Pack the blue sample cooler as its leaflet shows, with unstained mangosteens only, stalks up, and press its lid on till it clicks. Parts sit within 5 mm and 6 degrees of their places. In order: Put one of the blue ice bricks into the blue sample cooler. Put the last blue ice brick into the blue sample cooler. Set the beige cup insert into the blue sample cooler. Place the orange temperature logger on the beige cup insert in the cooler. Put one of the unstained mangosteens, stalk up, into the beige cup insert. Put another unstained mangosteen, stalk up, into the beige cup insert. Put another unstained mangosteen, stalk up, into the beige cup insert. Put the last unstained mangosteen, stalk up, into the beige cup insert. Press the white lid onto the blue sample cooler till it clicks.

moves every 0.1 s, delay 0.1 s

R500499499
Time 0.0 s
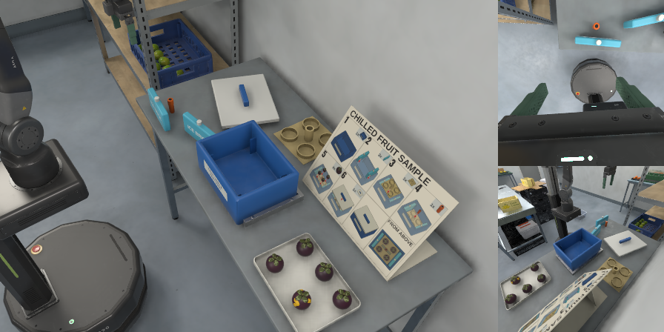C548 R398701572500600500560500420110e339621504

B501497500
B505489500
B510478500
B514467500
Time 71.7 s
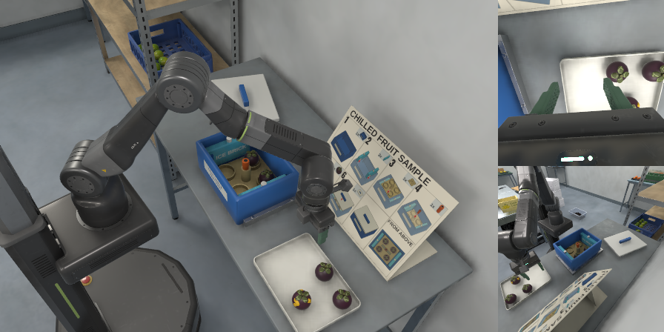C548 R545756415507600505549501413071e466649439

R515507466
R510505476
R505502486
hold
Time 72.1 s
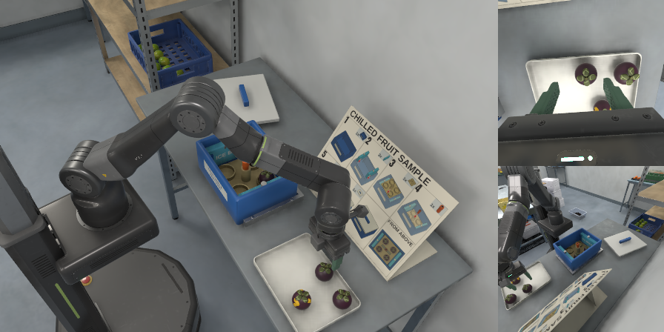C548 R552760400507600505549501413071e473658431

hold
R499499500
hold
R499502500
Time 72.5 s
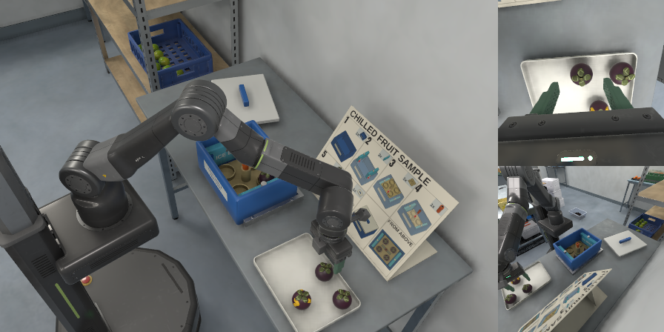C548 R553761399507600504549500413071e473659430

R499508500
R499516500
R498525500
R498528501
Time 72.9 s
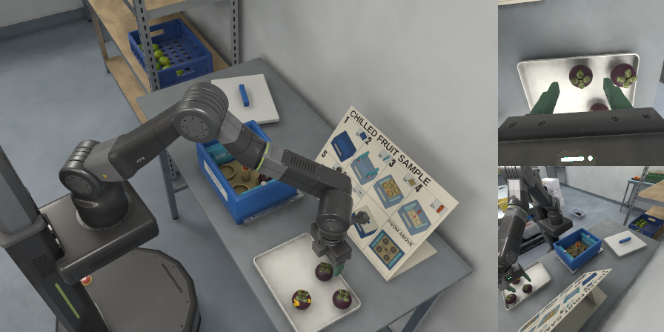C548 R553765399507600504549500413071e475660430

R499525501
R499519500
R499512500
R498507500
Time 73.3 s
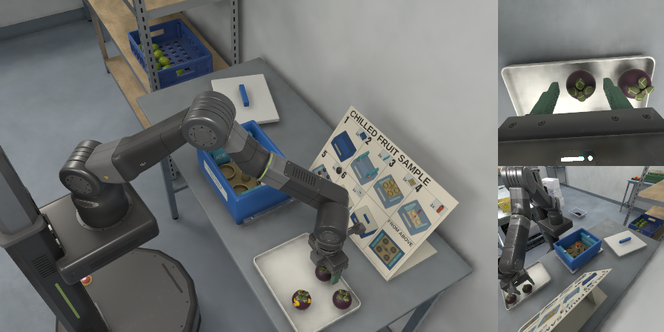C548 R553776399507600504549500413071e478666429

hold
hold
R499498500500500500478
R499499500
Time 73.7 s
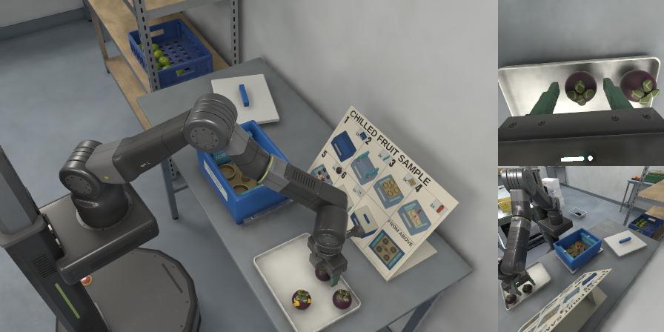C548 R553778399507600504549500413071e479666429

hold
hold
hold
hold
hold
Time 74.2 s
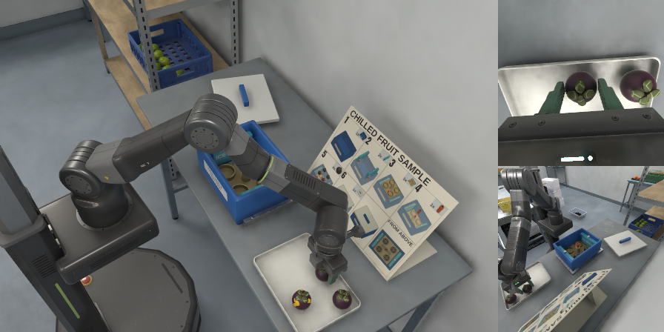C548 R553778399507600504549500413053e479667428

R499498500500500499495
hold
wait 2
R499494501
R499487501
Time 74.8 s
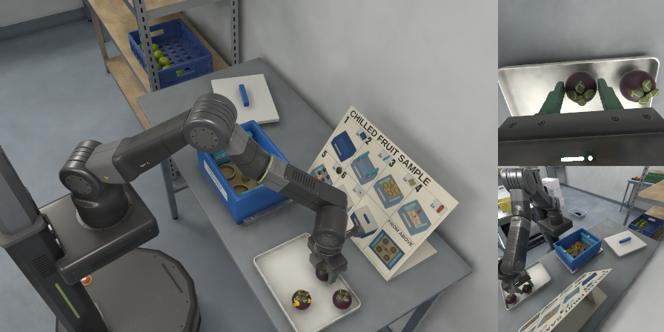C548 R553778399508600504549500413053e479666428

R498477501
R497468501
R495459504
R492455509
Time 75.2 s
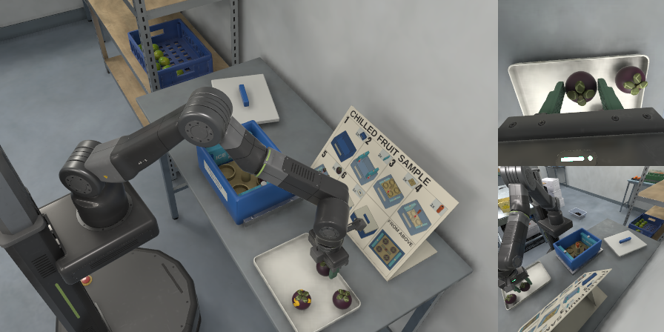C548 R553769399508600504549500413053e476662429

R488457515
R484463520
R479470525
R475476530
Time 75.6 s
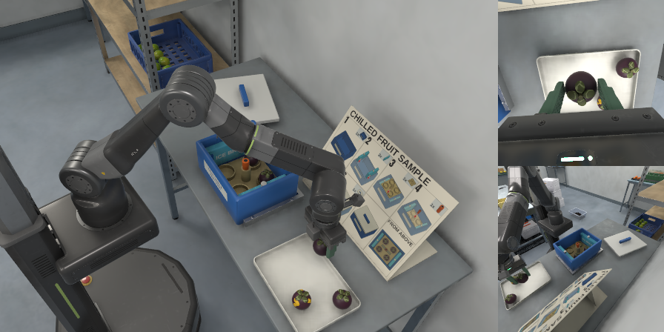C548 R548751405508600504549500413053e466650434

R472483535
R470490538
R468495540
R467498541
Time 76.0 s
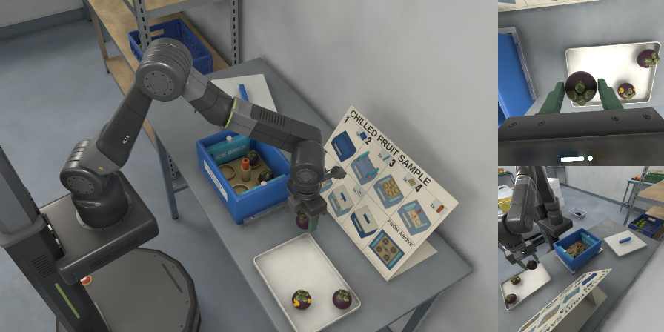C548 R535743422508600504549500413053e451637444

R466499541
R467499541
R467498541
R467499541
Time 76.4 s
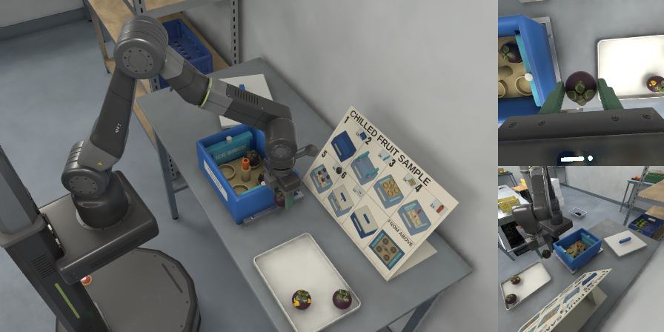C548 R522743438508600504549500413053e443631450

R466499541
R466499541
R467499541
R467499541
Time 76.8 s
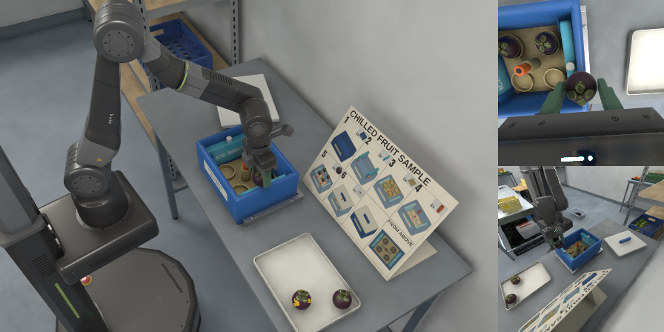C548 R508743456508600504549499413053e431626456

R467499542
R467500541
R468503540
R469507539
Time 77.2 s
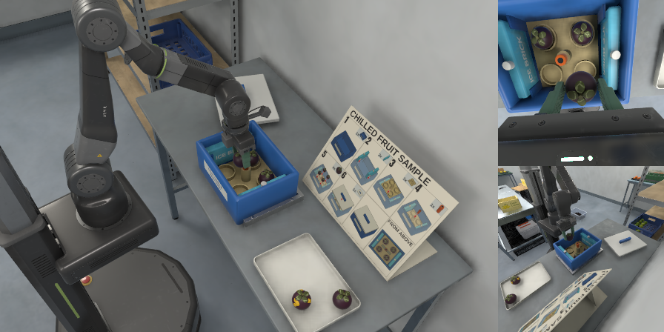C548 R493743474508600504549499413053e420623461

R475516532
R481525523
R490532513
R496536505
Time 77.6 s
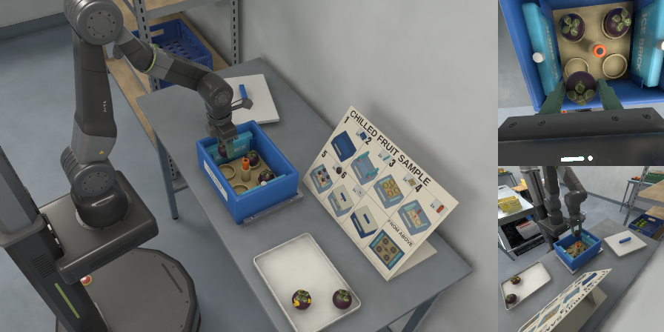C548 R482750488508600504549499413053e418624466

R499536501
R500533500
R500527499
R499521499
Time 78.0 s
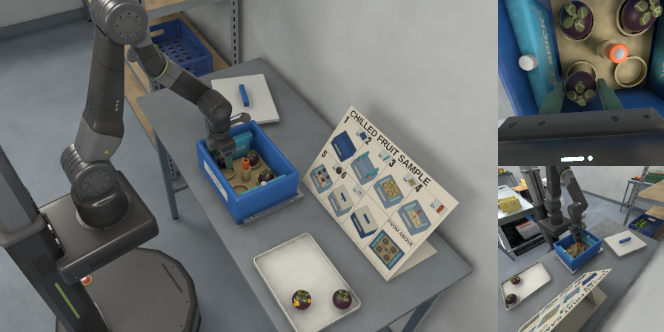C548 R481766490508600504549500413053e430629475

R499515499
R499510500
R499505500
hold
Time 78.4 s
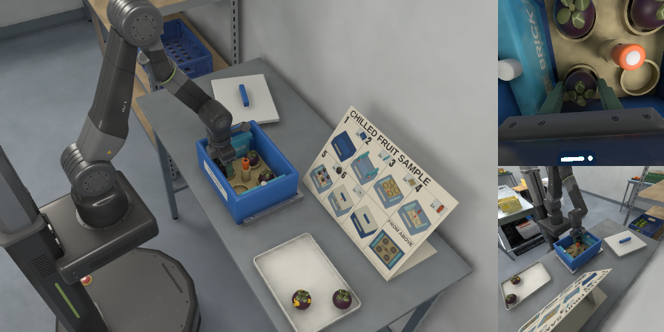C548 R481774490508600504549500413053e436633479

R499499499
hold
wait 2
R500499500500500500510
R500499500500500500509
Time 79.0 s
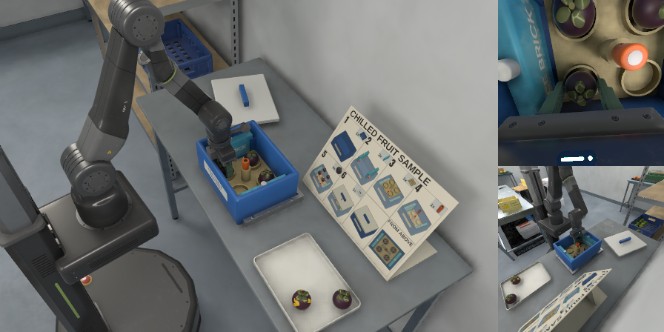C548 R481774490508600504549500413053e436633479

hold
hold
hold
hold
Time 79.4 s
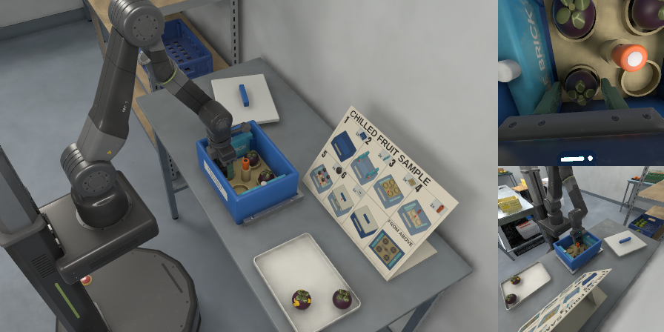C548 R481774490508600504549500413062e436633479

R499495499
R499487499
R499475500
R500464499
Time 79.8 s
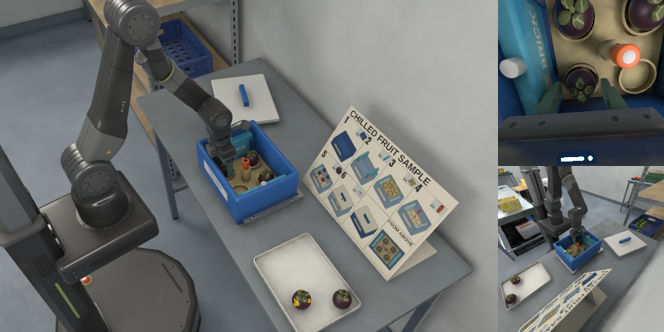C548 R481770490508600504549500413062e434632477

R502458495500500500509
R506456488
R513462480
R519474471
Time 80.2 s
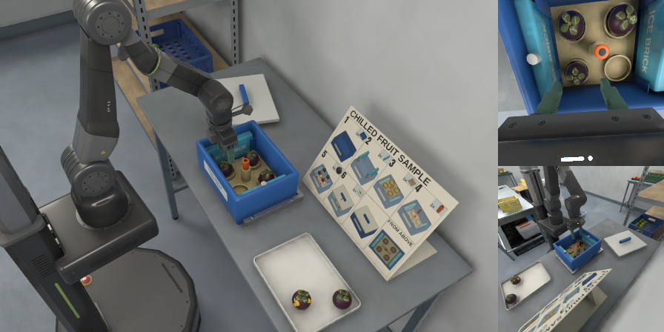C548 R484750485508600505549500413071e420624465

R525485464
R529493459
R530498456
R530501455
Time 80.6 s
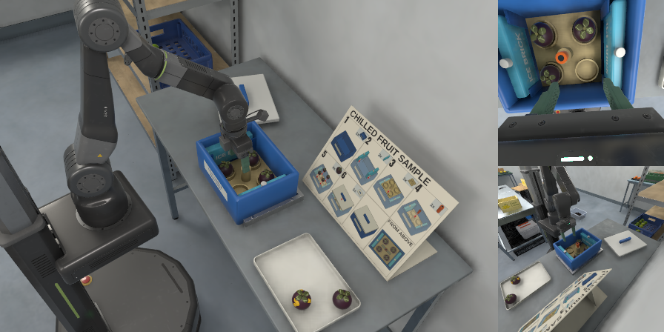C548 R497746467507600505549501413071e425624459

R531502455
R531503455
R531504455
R531505456
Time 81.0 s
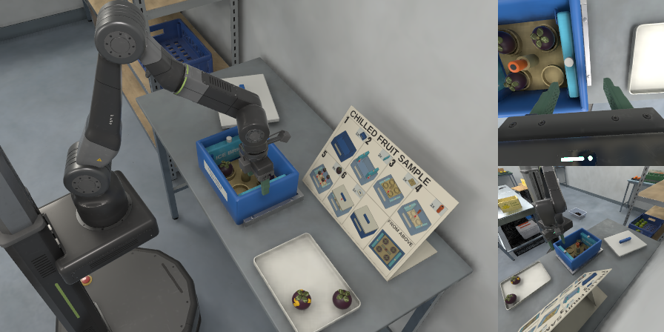C548 R509747450507600505549501413071e433627455

R532505456
R532506457
R531507457
R531508457
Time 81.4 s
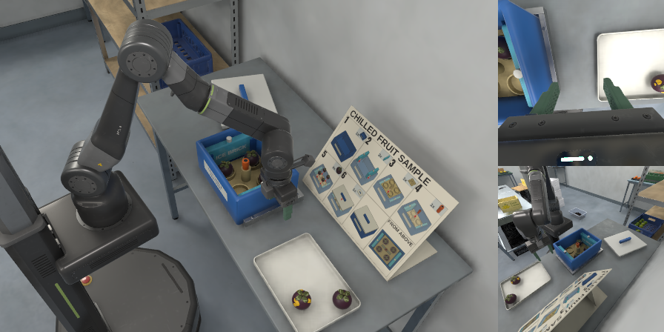C548 R525750428507600505549501413071e449636445

R531508457
R531508458
R531508458
R532508458
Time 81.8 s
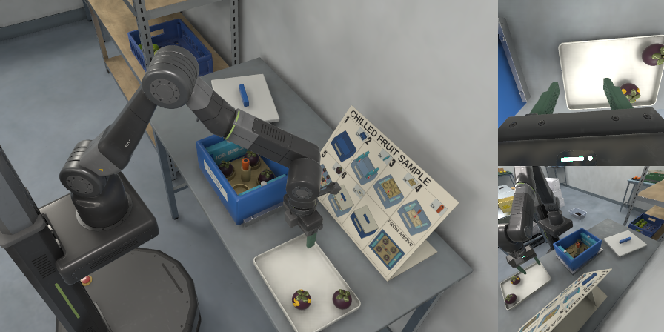C548 R540754409507600505549501413071e462646436

R532508457
R531508457
R530508459
R529508461
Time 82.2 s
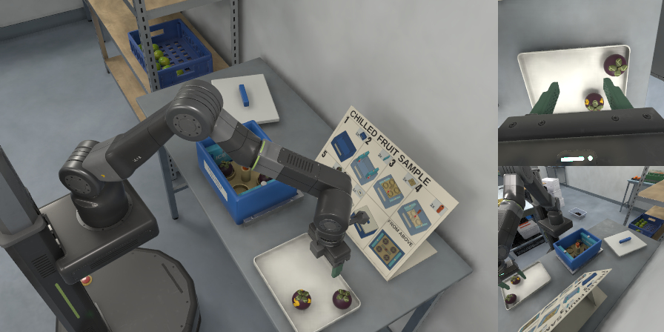C548 R552758392507600505549501413071e471657428

R524506467
R516504477
R509502487
R503500495
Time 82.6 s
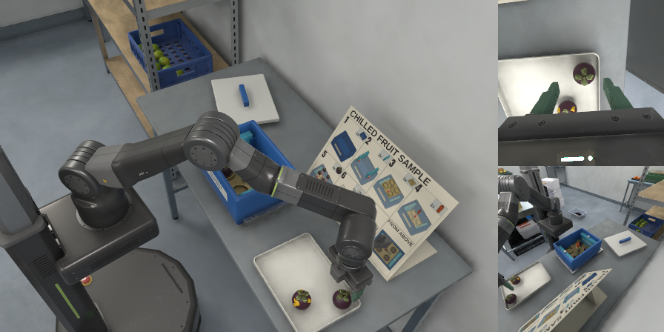C548 R562760380507600505549501413071e480671420

hold
hold
hold
R498505500
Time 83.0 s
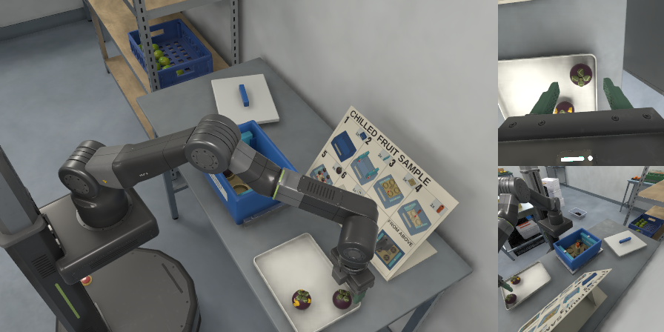C548 R563761379508600504549500413071e480673419

R498512500
R498521500
R499527501
R499527501
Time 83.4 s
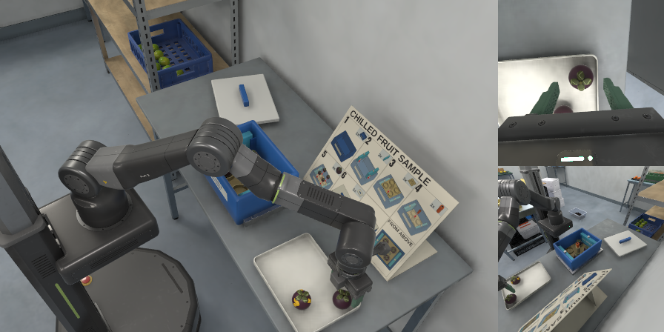C548 R562768379508600504549500413071e481675419

R498522500
R498516500
R499510500
hold
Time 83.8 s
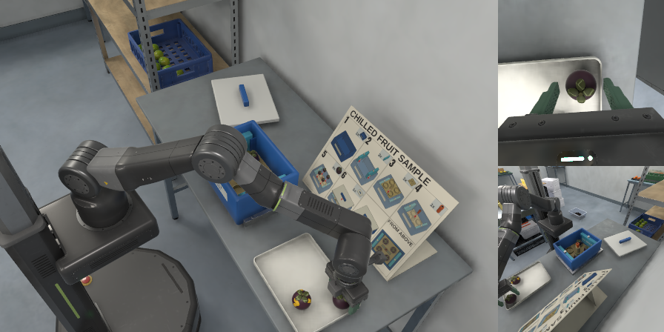C548 R562777379508600504549500413071e484679418

hold
R499499500500500500478
hold
hold
